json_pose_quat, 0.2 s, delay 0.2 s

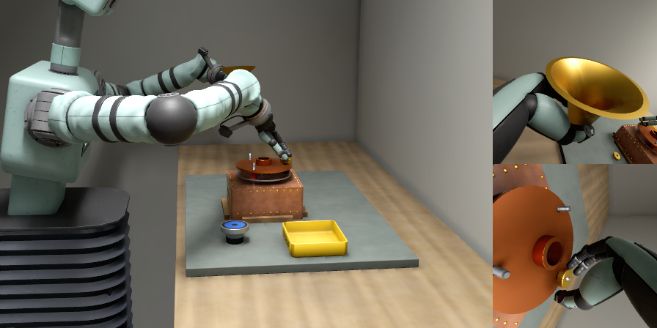R 569 -122 985, 57 -21 -79, 18 98 -13, 33, tips 13 16 104, 20 62 105, 5 62 105. L 498 303 1078, 0 -95 -31, -100 0 0, 28, tips 13 -19 104, 20 -58 106, 6 -60 105. Base. Camera 349 -1661 1363, 8 97 -25, 100 -9 -1
{"right": {"position": [0.569, -0.122, 0.985], "rotation": [0.309, 0.065, 0.945, -0.088], "gripper": 0.033, "thumb": [0.013, 0.016, 0.104], "index": [0.020, 0.062, 0.105], "middle": [0.005, 0.062, 0.105]}, "left": {"position": [0.498, 0.303, 1.078], "rotation": [0.414, 0.572, -0.572, 0.417], "gripper": 0.028, "thumb": [0.013, -0.019, 0.104], "index": [0.020, -0.058, 0.106], "middle": [0.006, -0.060, 0.105]}, "base": [0.000, 0.000, 0.000]}

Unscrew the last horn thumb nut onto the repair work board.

{"right": {"position": [0.569, -0.121, 0.979], "rotation": [0.309, 0.059, 0.945, -0.086], "gripper": 0.022, "thumb": [0.013, 0.021, 0.104], "index": [0.020, 0.057, 0.105], "middle": [0.005, 0.056, 0.105]}, "left": {"position": [0.498, 0.304, 1.079], "gripper": 0.013, "thumb": [0.015, -0.032, 0.101], "index": [0.020, -0.051, 0.104], "middle": [0.006, -0.054, 0.104]}}
